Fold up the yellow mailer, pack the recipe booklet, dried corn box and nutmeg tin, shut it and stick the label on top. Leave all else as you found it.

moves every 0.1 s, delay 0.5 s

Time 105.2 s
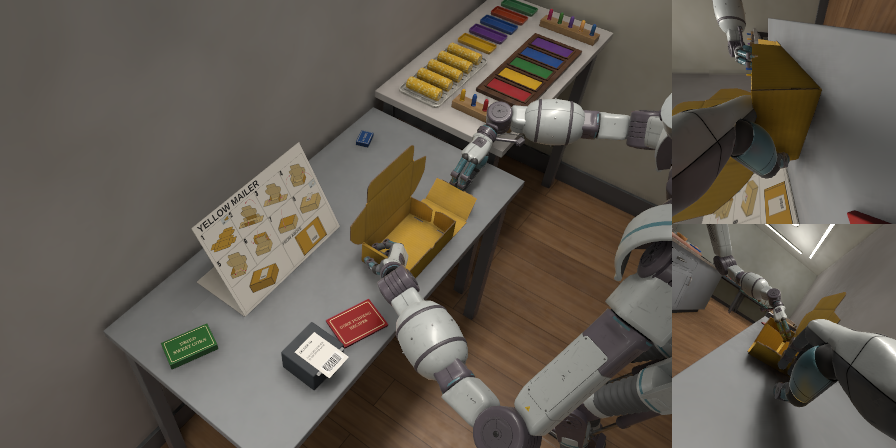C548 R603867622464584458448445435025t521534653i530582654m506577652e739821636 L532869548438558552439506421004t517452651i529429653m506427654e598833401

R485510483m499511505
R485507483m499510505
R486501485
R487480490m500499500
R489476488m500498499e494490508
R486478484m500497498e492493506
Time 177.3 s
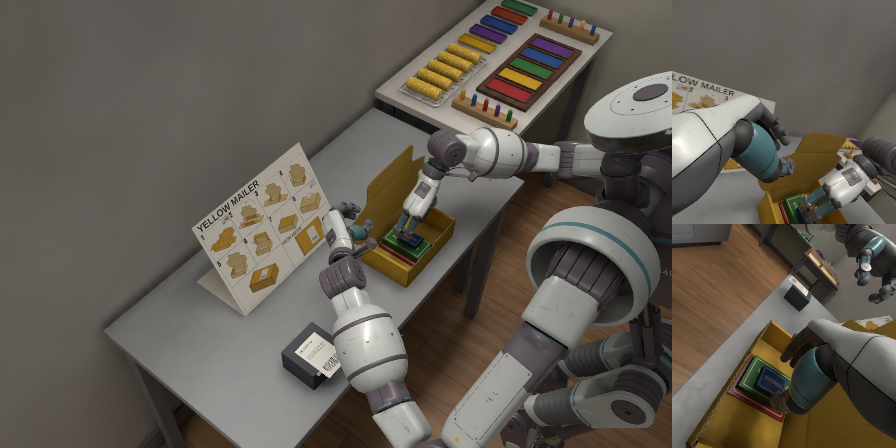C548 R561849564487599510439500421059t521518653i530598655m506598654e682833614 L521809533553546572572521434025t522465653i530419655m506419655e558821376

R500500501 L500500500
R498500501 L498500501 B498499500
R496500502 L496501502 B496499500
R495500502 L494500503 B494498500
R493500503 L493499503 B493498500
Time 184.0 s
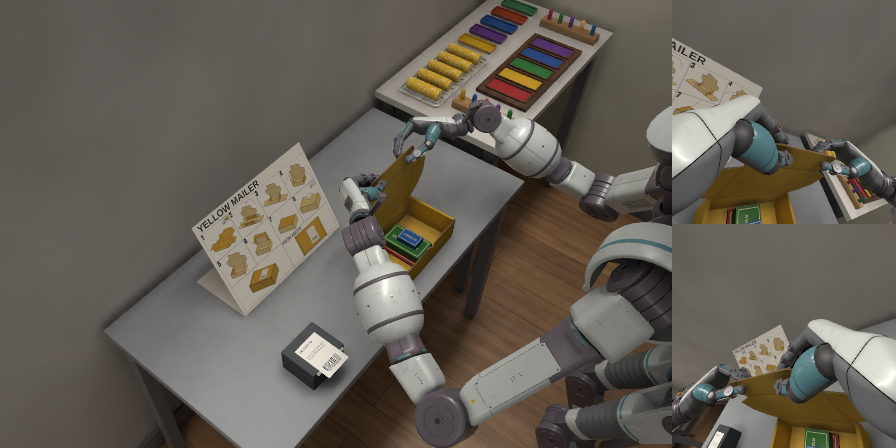C548 R552806591443534426421500561009t522542653i530572655m506572655e702846589 L533807564557534575579500439000t521453653i529436655m507435654e567829408

Rt503529490i499484493m501492496
Rt503528489i499484493m501492496
Rm501492496
Ri500483493m500491496 L501500500500500501500
R502501499503500504500 L503501498503500505500
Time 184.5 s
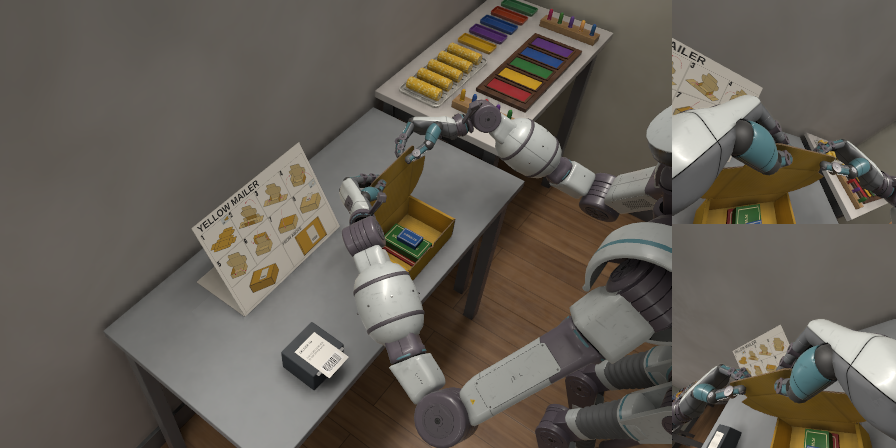C548 R552806591443534426421500561001t522544653i530565654m506566654e702846589 L533807564557534575579500439000t521453653i529436655m506435654e567829408

R504502497507500509500 L505502497507501509500
R507503495510500512500 L507502495510501513500
R507504494512500514500 L507503495511500515500
R507505494513500516500 L507504495512500516500
R507506494513500517500 L507505495513501516500
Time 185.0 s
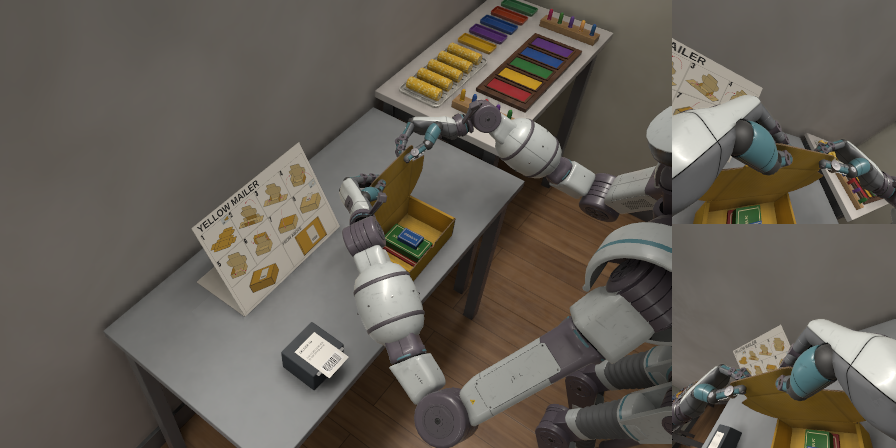C548 R552806591442534426421498561000t521546652i526563653m506564653e702847588 L533807564556534575580502439000t522453653i529436655m506435654e568830408

R507508494513499517500i504482492m501494497 L508507495514501517500t503470487m500507496
R507509493514499517500 L508509495514501518500
R506510493514500518500 L507510496514500518500
R505508492514500519500t497527489i492485492e499517468 L506511496514500518500
R505508492514499519500e491519461 L506512497514500518500
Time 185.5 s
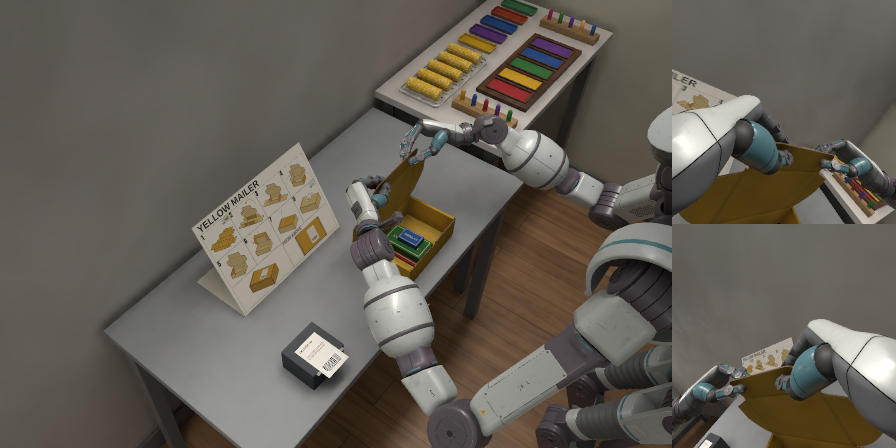C548 R556806588433532433426466558000t522547652i525564654m505563653e710852582 L537807561548532581575534443000t522453653i529435655m506437654e577837405

R504509493514499518500t496527489i491484492e483519456 L505512498514500517500
R503511495513499517500t498525490i496481491m501492496 L504513498514501517500
R502512496512499516500e482512466 L504513498513501516500
R501511497511499514500e490506483 L503512499511501514500
R501509498509499511500e496502495 L502510499508500511500
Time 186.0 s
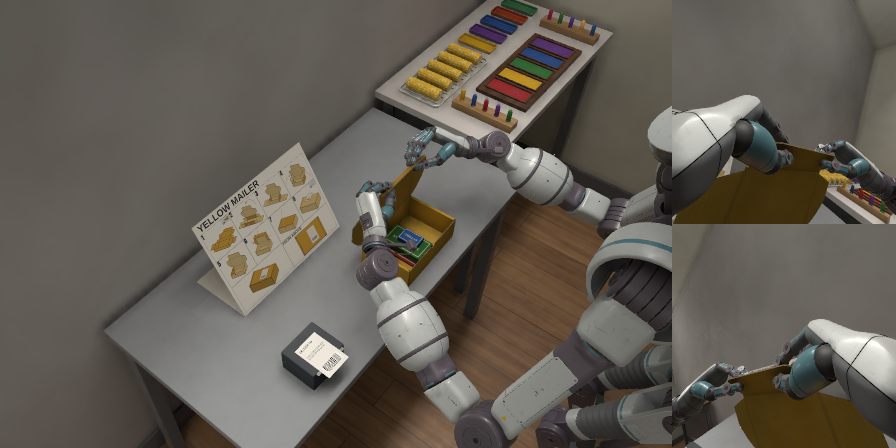C548 R560809586424525440442432545000t524548652i532565654m506565654e713859570 L540810558539525589558568455000t523452653i529435655m506436654e596854414

R500506499505499506500e498500499 L501506500504500506500
Re500499500
R498503499500500500500t501524490i504480491m500489495 L499503501500501500500
hold
hold
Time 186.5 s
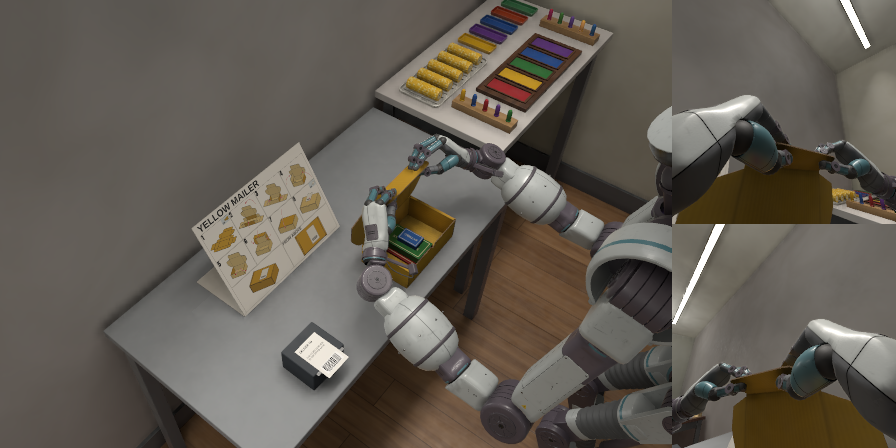C548 R562812584419517444461413530000t522548652i525565653m506566654e707864557 L542813557534516593539587470000t522452653i529435655m505435654e610863428

R498502500
R499504500t499518493i504484494m501492496e503500503 L500505501t501477491i500518492m501507497
R499508499t499514495i504487495m501494497e506499505 L501508500t501481493i500515494m501506498
R500512498500499499500t498511496i503489496e508499506 L502512499499500500500t500484494i499513494m501505498
R500514497t497509497i500492497m500494497e508499505 L503513499t500485495i497510496m500505498
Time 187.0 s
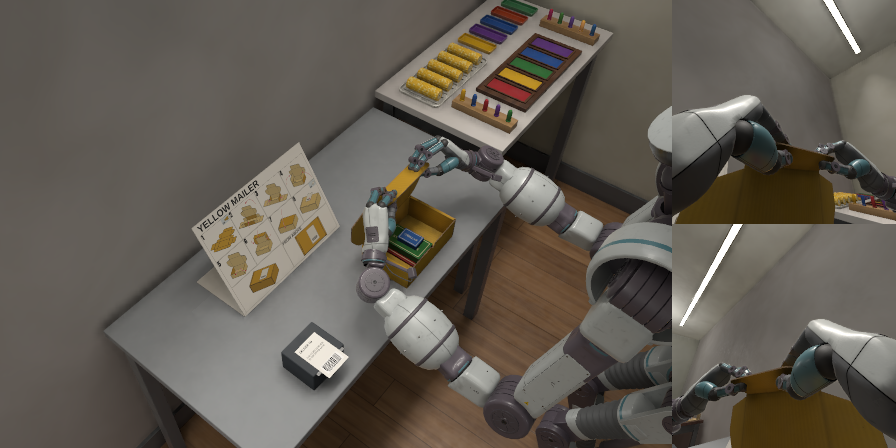C548 R562813584418515445465411528000t521548652i525565653m505566654e706864556 L542814556533515593536589473000t522452653i529436655m505435654e613863432

R501515496499499499500t499505498i500496498m500496498e508500502 L504515498499500499500t500492498i499505499m500504499
R502514495t501501500i500501501m500498500 L504513497t502499500i502499500m500503499
R503512493498499497500t502501500i500502501 L507511496498500498500t503499500m500504499
R505511491497499496500t503501500i500503501m500496499 L509511496497500496500t503499499i501497500m500504498
R505511491497499495500 L510511497496500495500i501498501m500506498
R503512492496500494500t503501499i500502500 L507511499495501495500
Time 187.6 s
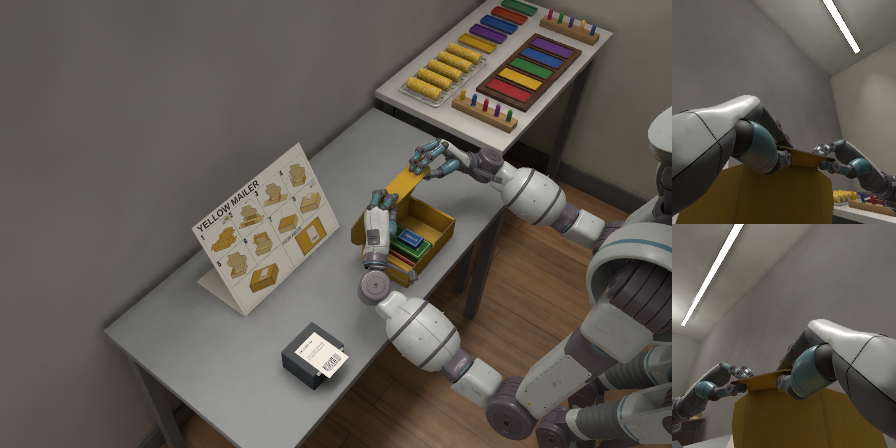C548 R563816583418515444465410527000t520546653i529563653m506570655e710864558 L543817556532515593535590473000t520454653i531438654m506430656e616864431

R499513495496500494500t503497499i500505500m500493496 L504513501495501495500t504501499i501496500m500507496
R497516497495499493500t504492499i500511500m500497495 L501515503495501494500t504504500i500490500m500505495
R496518499495499493500t504497500i500506500m500490494 L499517504494500493500t505501500i499493500m500510494
R496518501495500492500t504496500i500507500m499488493 L498517504494500493500t505502499i498491500m500511493
R496518502495500491500t503494501i500507501m499486493 L498518504493500492500t506504500i498492500m499512493
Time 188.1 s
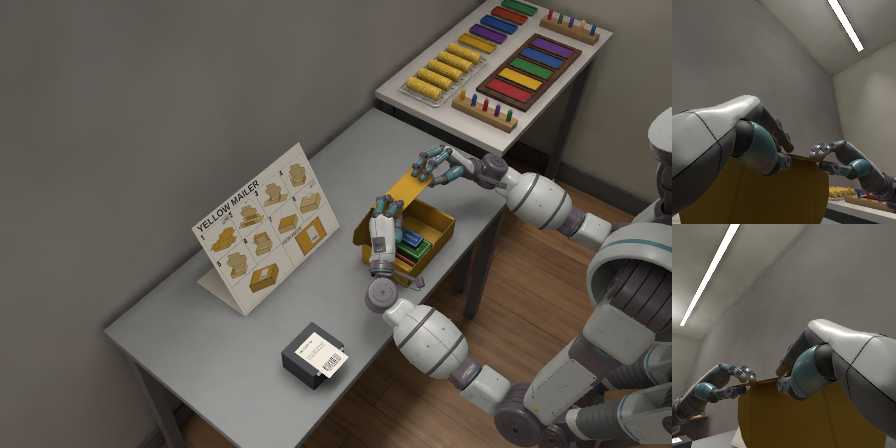C548 R566819580419516443462412530008t519544653i530566654m506579658e716864557 L547821553532516593539587471008t519457653i533435655m506422658e620865426

R494519503493500489500t503490500i500510500m498487492 L496519505491501491500t506508499i498490500m499510493
R493514505493500490500t502487500i500510501m498493494 L494514505492500491500t505511499i499489500m499504494
R496507504495500493500t499494500i500507500 L495507503494500494500t503510499i499492500m499498497
R502505502t498500500m499500498 L499504498496500496500t501508499m499496498
R508503501499500497500t498504500m499500499e513496508 L501502492t498501501m499497500
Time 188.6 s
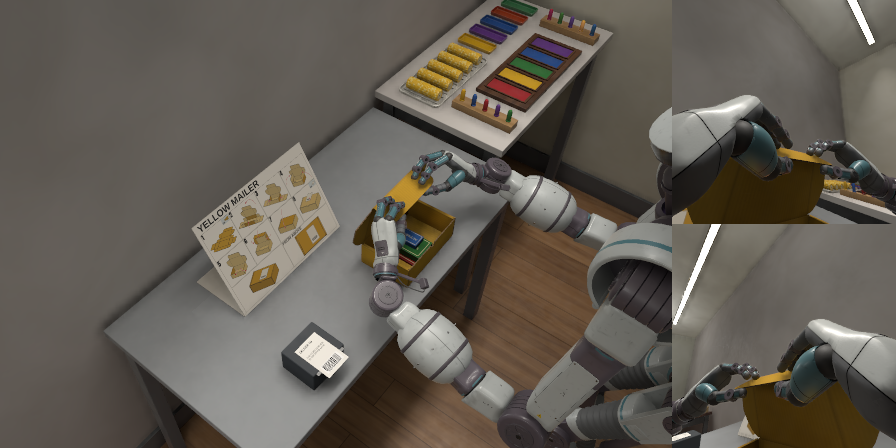C548 R567824579421518442455418535025t521536653i530575654m508589657e720864558 L548825552534518592546582467023t519463653i532426655m507413657e620865422

R516503501t499503500i500499500m500504502e521497506 L503501484t497495501i500504500m500495503
R528502504t500505500i500496500m500503503e529497502 L504501473t497491501m501494504
R531501507503500499500t500508499i500494499m501500502e529496503 L502499469499500503500t498494500m501495503
R525499509508498499500t501509499i500494499e522492512 L498499474497502508500t499495500
R517499510516496498500i500496499 L495498483495505516500t500499500i500501500m500501500
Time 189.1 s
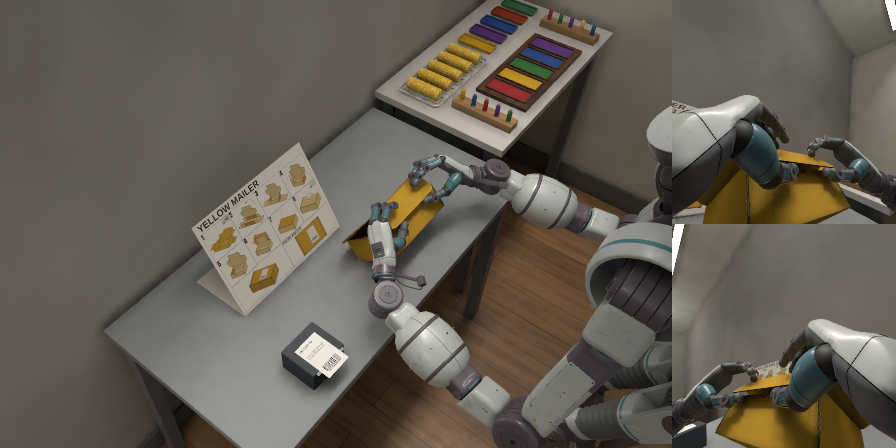C548 R566828580423522440447426541038t522526653i530586655m505583651e723862564 L547830553537523590554573459041t525477652i530414655m505417650e616863416

R512500511525493497500t500506499i500496499m500496499 L492499487492507524500t500496499i500504499e466482482
R509498509526493497500i500496499m500496499 L494498490491507524500t500499500i500500499e466481483
Rt499496501i500503501m499500501 Lt500498500i500499500m500504500
L500501498498502504500m500505500
R501501499500499500500t500499501i500501501m500501501
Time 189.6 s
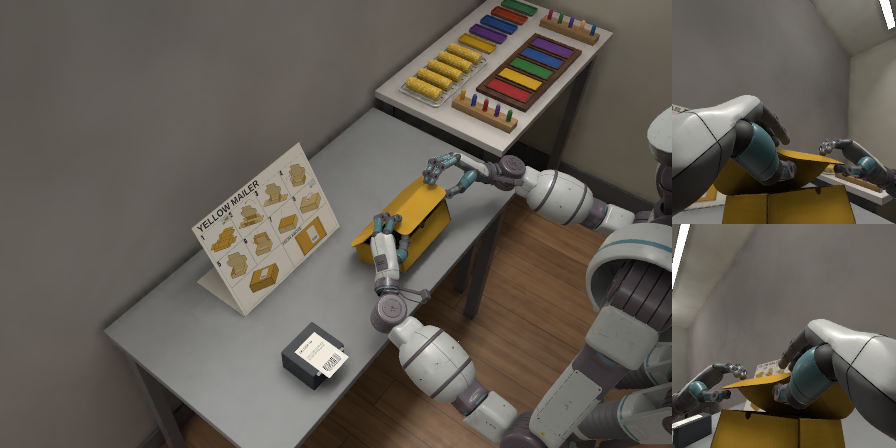C548 R578828583424528441445424534027t522535652i530580654m506586654e735859569 L548829541536529589548576456034t522469653i530418655m506410655e616861406

Rt500505499i500496499m500498499 Lt500499500i500501500m500499500
R499501501500500500500t500499500i500501500m500498500 Lt499501500i500501500m500500501
R501500501505499500500i500502500m500498500 L499500499499501505500t499500500m500501500
R505498503520495499500 L498498495494505519500t500496499i500503499
R507497505534491498500 L497497491490509532500t500499500i500499500
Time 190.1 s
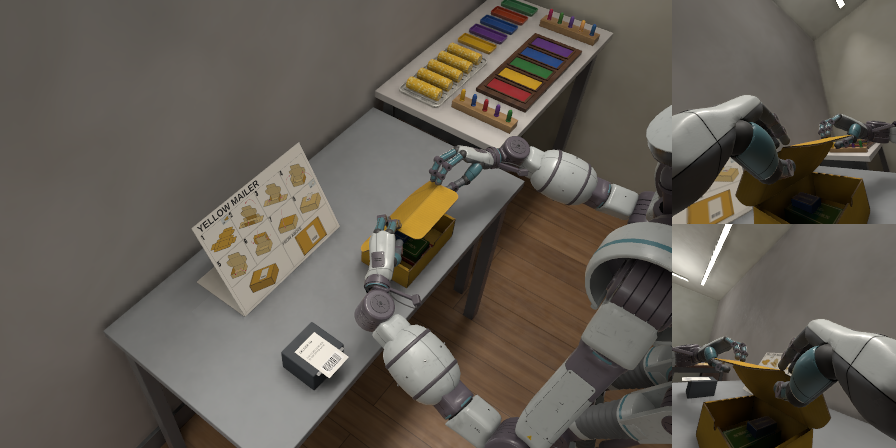C548 R581829585429546446441420509028t521535653i530581654m505585655e736853578 L546830537533546583524580446029t522467653i530418655m506416654e607856402

R508497507543488498500 L496497490487512541500i500499500m500501500
R509499506546486498500 L497499490487514544500m500501500
R510498507546484500500 L497497489489515544500
R511499507543483501500i500499500e498466536 L497499489491516542500
R511500508538483503500e499472528 L496500488494517538500
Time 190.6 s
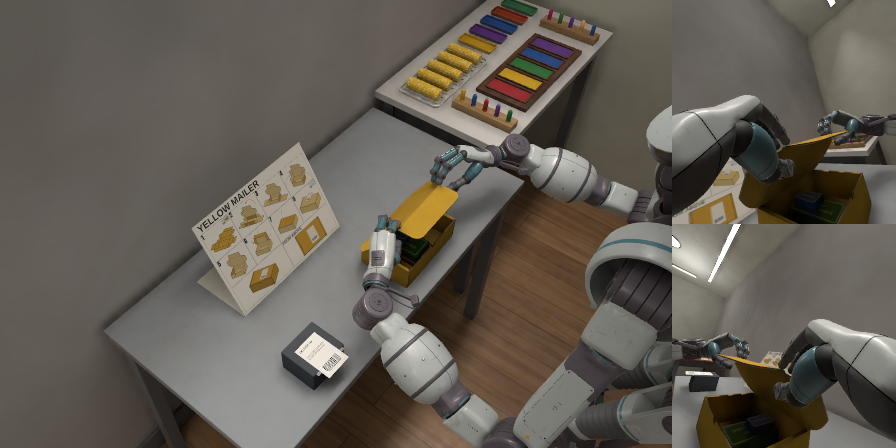C548 R582829586432555452441420492027t521534653i530582654m506582654e736848586 L545830536528555579508580441026t521465653i530420654m506417654e600852399

R510500509532482506500 L494500488497518533500
R509501512524480508500 L491501488501519526500
R506500518518478509500 L484499489505522520500
R500499527514474511500 L474499493508526516500
R493498534512470512500 L465498499509530515500
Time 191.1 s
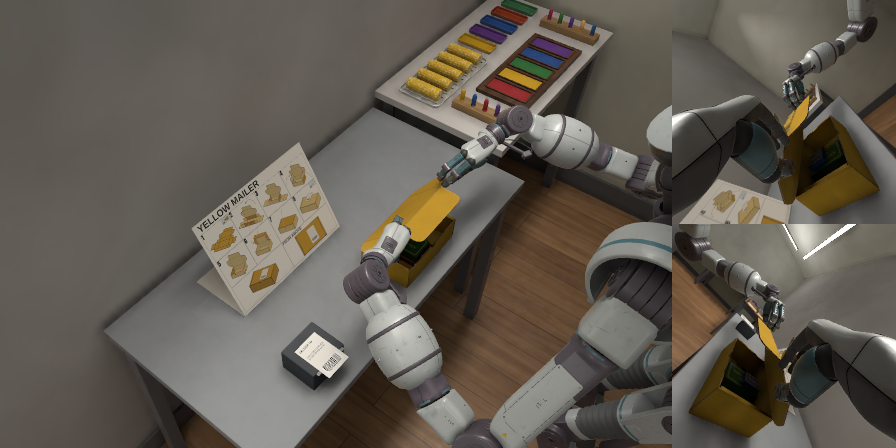C548 R587829591438578490453453425027t521534653i530582654m506582654e736832605 L542830530492577563441547435027t521466653i530418654m506418654e583838393

R487496540511468512500 L459497504508531514500
R484495540510470511500 L458496506508530512500
R485495534508475509500 L464496506506525510500
R488496524506482506500 L474496505504518508500
R494497512504491503500 L487497503502509505500
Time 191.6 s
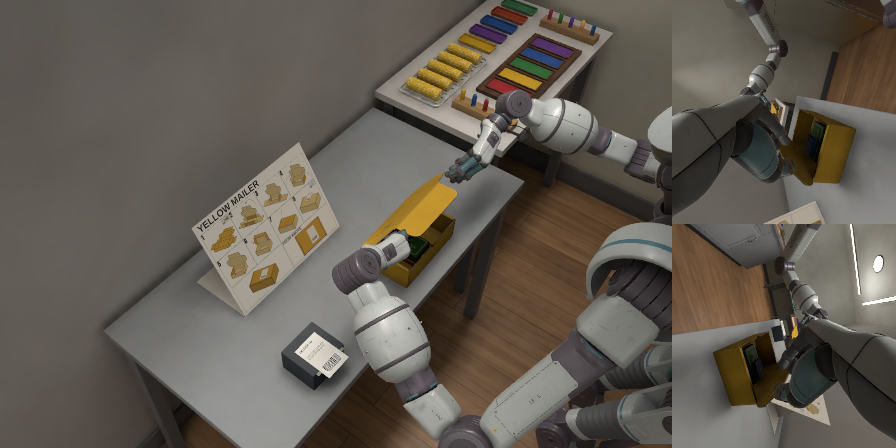C548 R589828600426567492494482402027t521534653i530582654m506582654e729827610 L534829525488567573407518468027t521466653i530418654m506418654e574832398

R498499503502497501500
L501500500499500501500
R500499499
R502502499502500502500 L501502498501501503500t500501500
R510508494509497509500 L508507493507504511500
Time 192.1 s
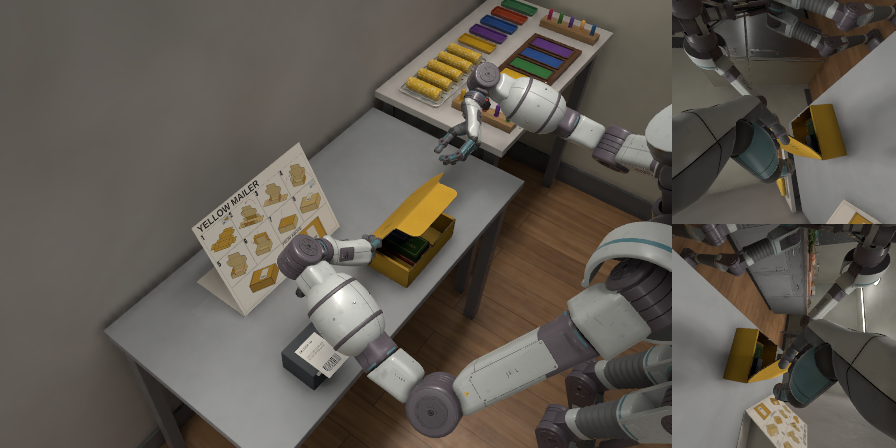C548 R582826616424557468538499408027t521534653i530582654m506582654e708820615 L517827527510557581401501512027t521466653i530418654m506418654e560823416

R519513488516494517500i500501500m500501500 L515511486512508519500i500499500m500499500
R527516483521491523500e551514490 L520514480516511526500
R528517483521491524500 L520514479517512527500
R521518487517493518500 L516516484514509522500
R508517491511495512500t500499500 L510516495509506514500
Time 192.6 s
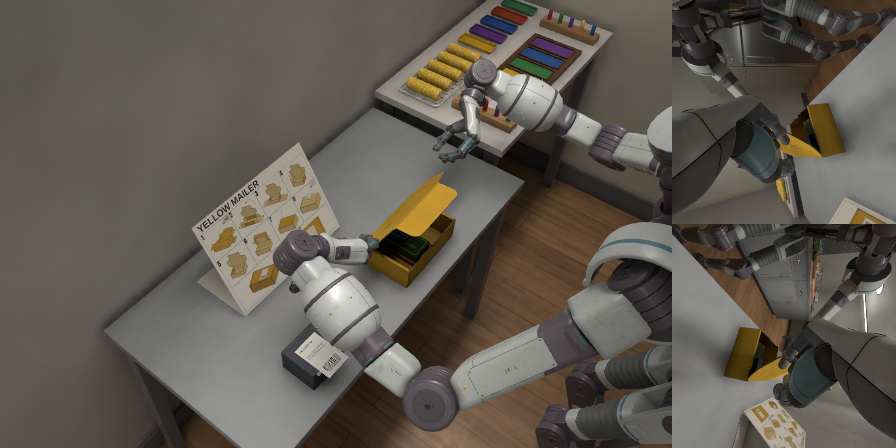C548 R583827616423556469540503408027t521534653i530582654m506582654e711822615 L517828527509557582401497514027t521466653i530418654m506418654e561824414

R488515492t500500501m500499500 L504516512504503506500m500501500
R473514492t500499500m500501500 L501515527m499500500
R466513491t501504500i500498500m500499500 L501513535t500496500i500502500m500501500
R467513491t500502500m500498500 L502513535t500498500m500502500
R471510491t500503500m500499500 L503511531t500497500m500501500
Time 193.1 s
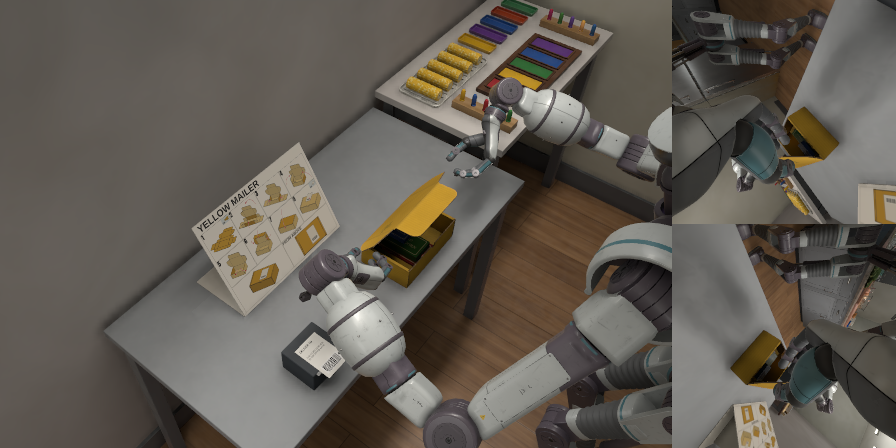C548 R594834609410536473542546422028t521534653i530583654m506583654e732828609 L526834519505537593415453523029t521467653i530417654m506417654e573831398

R477507492t500499500i501500500 L502509524t500501500i499500500
R487505495t500503500i500497500m500497500 L501505514t500497500i500503500m500503500
R495502499t500504500i500496500m500495500 Lt500496500i500504500m500505500
Ri500495500 Li500505500
Rt500504500i500495500m500495500 L501500500t500496500i500505500m500505500
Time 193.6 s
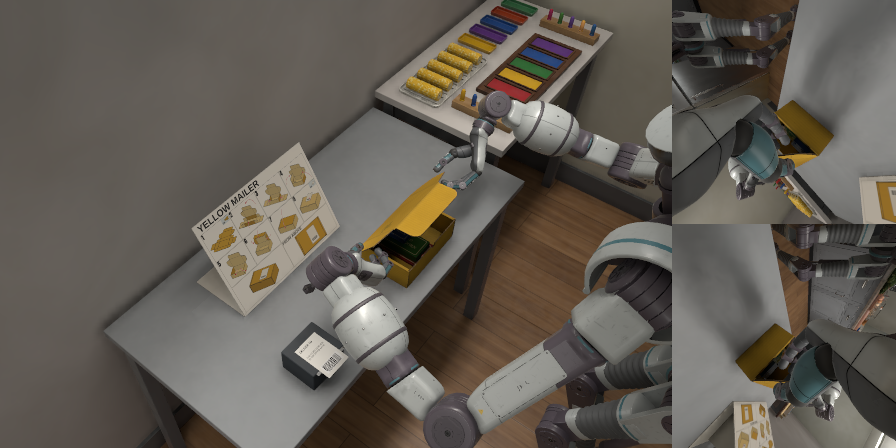C548 R582840605410534472542548423026t521536653i530581654m506582654e722832607 L527840532506535593416451524026t521464653i530419654m506418654e572834407

Rt500504500i500495500m500495500 Lt500496500i500505500m500505500
Rt500504500i500495500m500495500 Li500505500m500505500
Rt500504500i500495500m500495500 Lt500496500i500505500m500505500
Rt500504500i500495500m500495500 Lt500496500i500505500m500506500
Rt500504500i500495500m500495500 Li500505500m500500499
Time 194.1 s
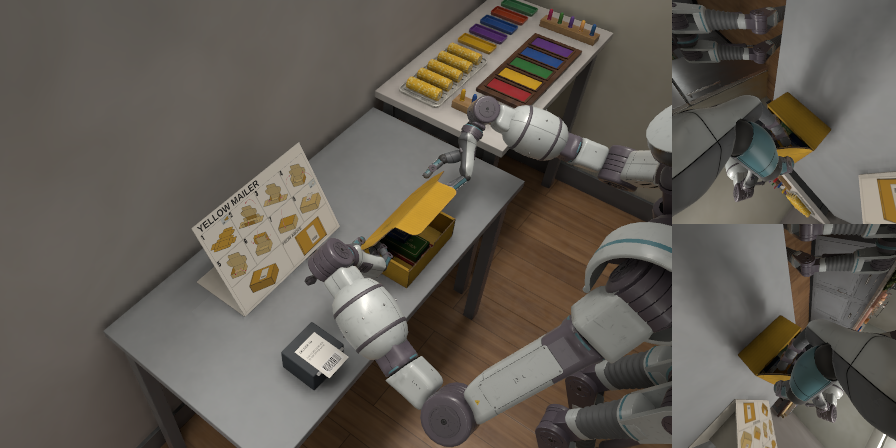C548 R575842602410534472542548423017t522539653i530577655m506577654e716833606 L528843538505535593416451523017t522460653i530423655m506423655e571835413

Rt500499500i500495500m500500499 Lt500501500i500505500m500499499
Rt500505498i500497499m500498499 Lt500496499i500502499m500503499
Rt501512496i500494497m500496498 Lt501489496i500505497m501506498
Rt502519493i499491495m500494497 Lt501482494i500509496m501508498
Rt502518494m501493497 Lt502483494i500510496m501507497
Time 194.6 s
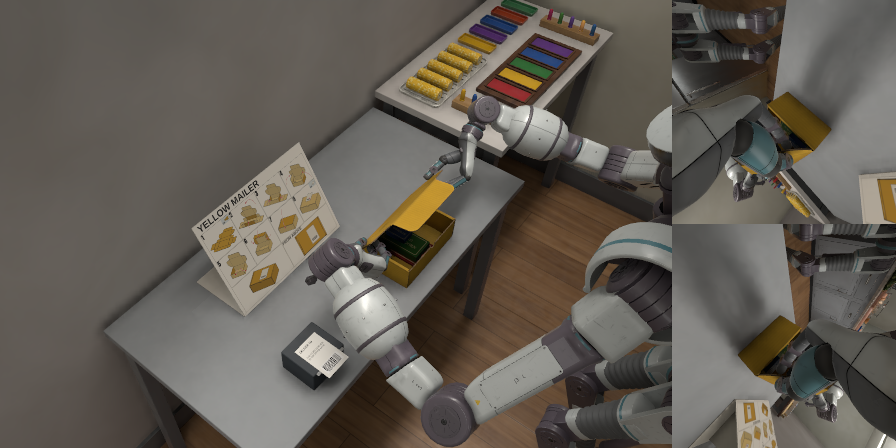C548 R575842603410534472542548423005t522544654i530569655m506571655e716833606 L528843539505535593416451523005t522456653i530431655m505430655e571835413

Ri499491496 Lm500507497
R499499500495504497500 L499499500498496495500
R497497501490508493500 L499498501497491489500i499509496
R496496501486512490500 L499497502496486484500
R495495501484515489500 L499497502495483482500
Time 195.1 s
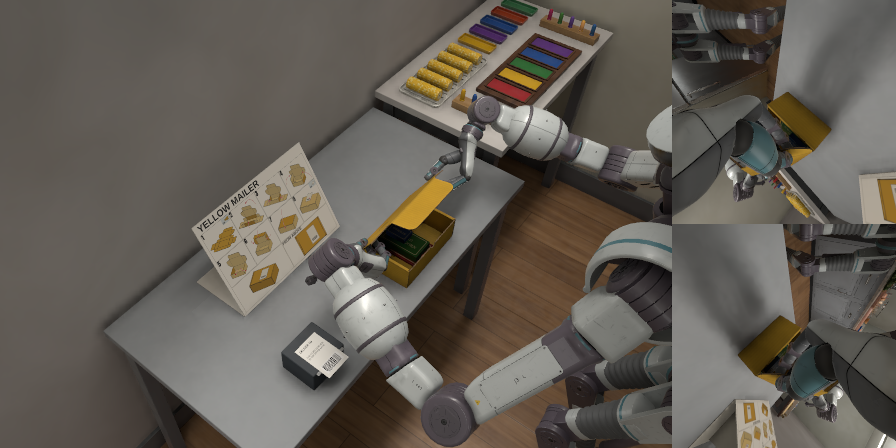C548 R575842602410534472542548423000t522547652i530565653m505569654e716833606 L528843539505535593416451523000t522453652i530434654m506431654e571835413

R497495498484518490500 L501497502495481481500e508506494
R498496496485521491500 L504497503495479482500
R498496492487525491500 L507497503495476484500
R498496489488527491500 L510497504494473486500
R497496487491529494500 L512497506496471488500
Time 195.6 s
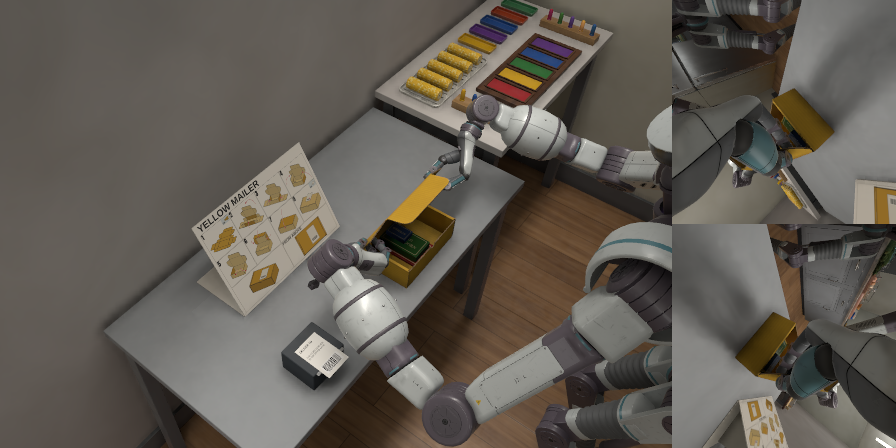C548 R574841603411539477538536415000t521547652i529565653m506570654e714833605 L527842539500538592409463516000t522453652i530435653m506431654e572836414

R496498486494530496500 L513497508497470492500
R494498483497530497500 L515498510498469495500e528519491
R492498481498531497500 L517499513498468497500e530521500
R490499478498530499500 L519500515500469497500e535526508
R490501476499528503500 L520501515503472499500e541529515
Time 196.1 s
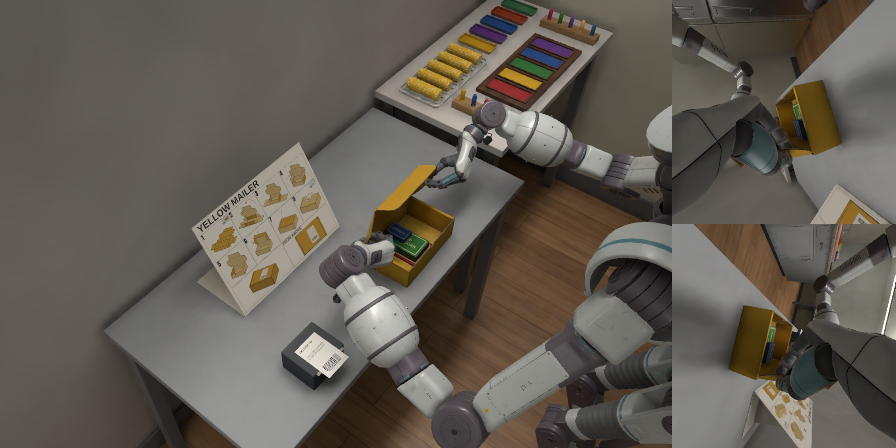C548 R573840601415552502501506400000t521547653i529564653m506570654e721838600 L529841541475551582403493475000t521453652i530435653m506431654e580842408

R497509476504520509500 L522509509508480506500
R505516478510511515500 L524516502512488513500
R512523482514503517500 L522523495513495517500
R513525486514499516500m500498499 L518526492512500517500
R511524491512498513500 L512525492510502514500
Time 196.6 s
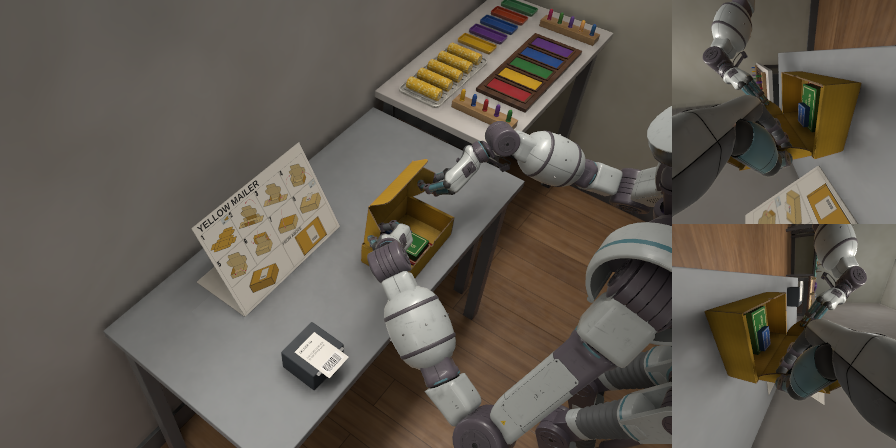C548 R570839593429557541451501413000t522547653i529565653m507567654e722849587 L535840545442557558429499430000t522453652i530435653m506433653e596853409

R508521494509499510500 L508523494509501511500
R504514497506500506500 L504515496505500507500
R502507498
R500501499501499501500e501500498 L501502501500501501500
Re500500499
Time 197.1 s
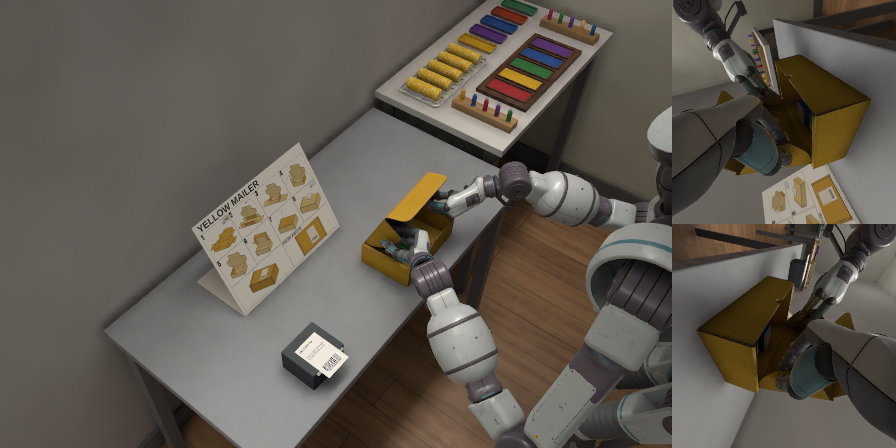C548 R573847586424531558439499421000t522548653i529566654m507565653e739857570 L544848544424531557440500420000t522452652i530434654m506435652e618859397

hold
Rt500513496i500491497m500499500 L501502500
Rt500505499i500497499m499500500
Rt500499500i500500499m500501500 Lt503484495m500502500
Ri500501500
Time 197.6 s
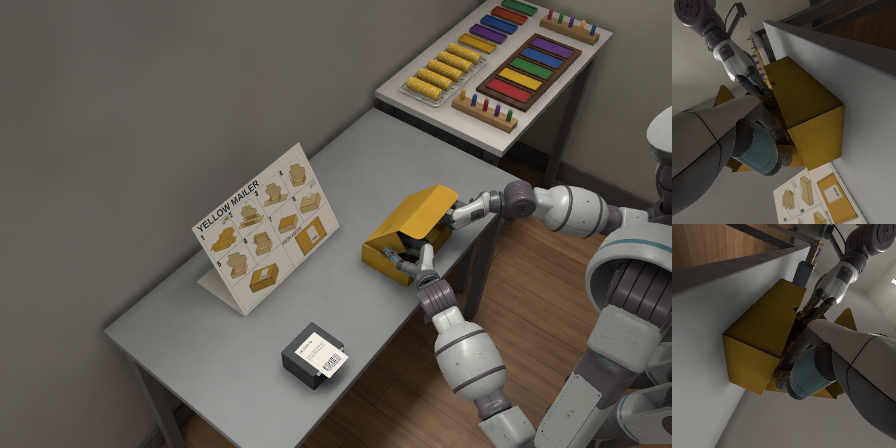C548 R575851585422521559439500420000t523548652i529566654m507565653e743857568 L545851543422521559440500420000t521452652i530434654m506435652e620858392

Rt500499500m501501500
Ri500501500m500502500
Rt500498499i500503500m500503500
Rt499494499i500507500m500508500
Rt499493499i500508500m500508501
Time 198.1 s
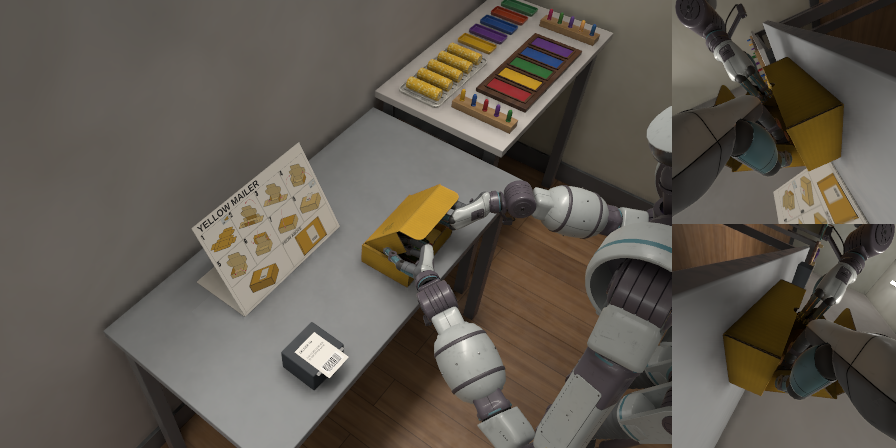C548 R575851585422521559440500420001t523545653i529567654m506566653e744857568 L545852543422520559440500420000t522452652i530434654m506434653e619857391

Rt498493500i500506501m499507502
Ri501504501
Rm499502501
R501500500t500501500m500501500
R506499496t500503501
R514498492
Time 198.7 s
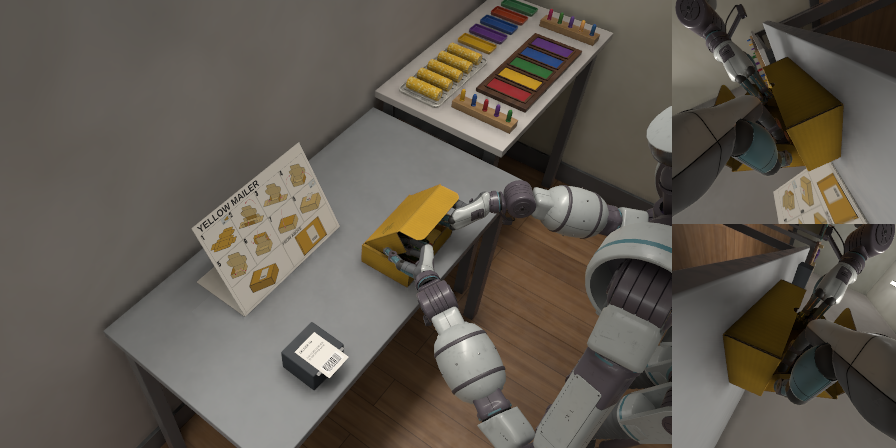C548 R575851585422521559440500420014t522539653i529573654m507573653e743857568 L545852543422520559440500420000t522452652i530433654m506434653e619857391

R527496485500499500500
R536493480i500501500m500501500
R537492483499499498500t500500499
R531492492496500495500e526493494
R528491512493502491500t500496500i500504500m500504500e517491505 Le504503504
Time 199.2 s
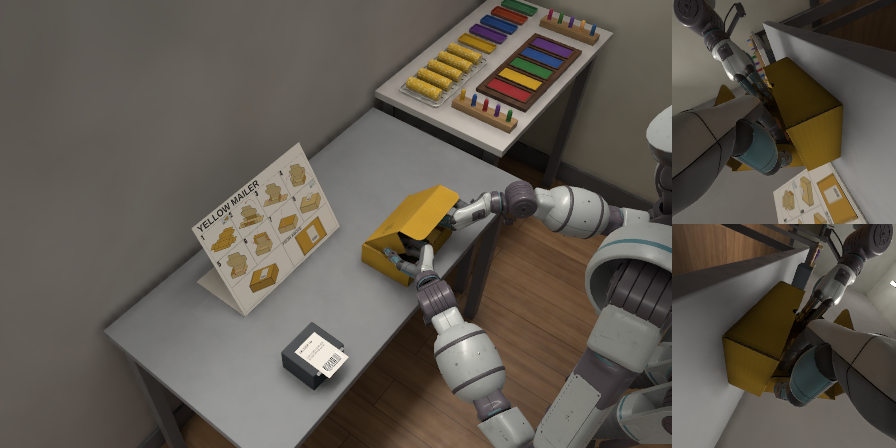C548 R576851584422521559440500420020t521536653i530577655m506577654e744857568 L545852543422521559440500420000t522452652i530433654m506434653e619857391

R527489529489505487500t500499500i500501500m500502500
R525485540484510482500t500496500i500504500m500504500
R522482541480514478500t500494500i500505500m500505500
R510477529478518477500
R498472516477520479500
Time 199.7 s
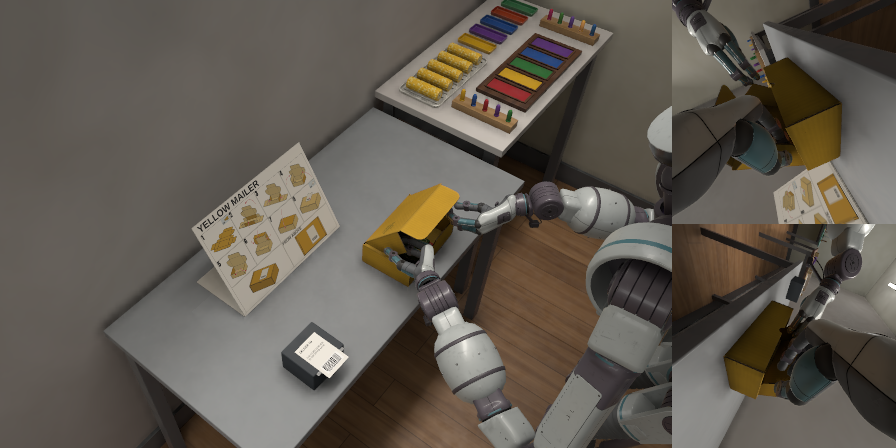C548 R593847577422526557441500420020t521538653i530578655m506578654e759854564 L545852543422520559439500420000t522452652i530433654m506434654e619857391

R490468508476523481500e414510517
R488466507475525483500e410504516
R488466508474526485500e414498514
R489468509474526488500m500501500e422493512
R488472509474524492500e441489513
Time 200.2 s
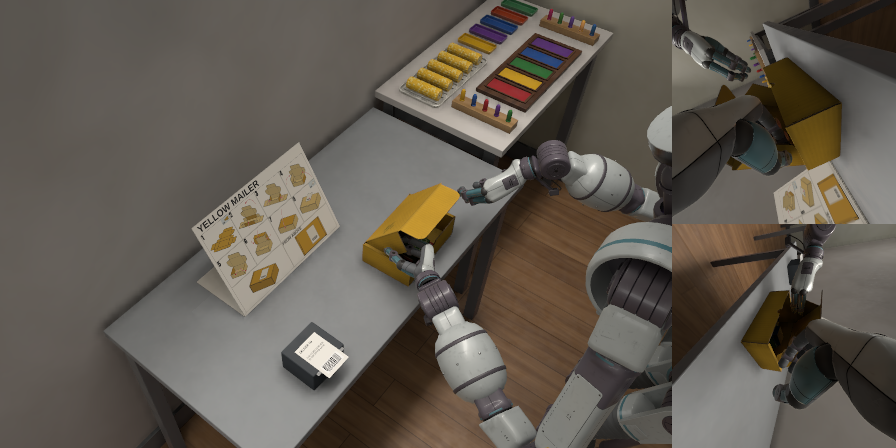C548 R604841593449566556425499433033t521531653i530585655m506585654e753852574 L545852543422520559440500420000t522452652i530433654m506434654e620858392

R488477509474523496500i500501500e467482523
R486480508472524500500t500499500e487480526
R484482506469527504500i500501500m500501500e485493506
R480484501467529508500i500501500
R476487496466530509500t500499500m500501500 Lt504485494m501504498
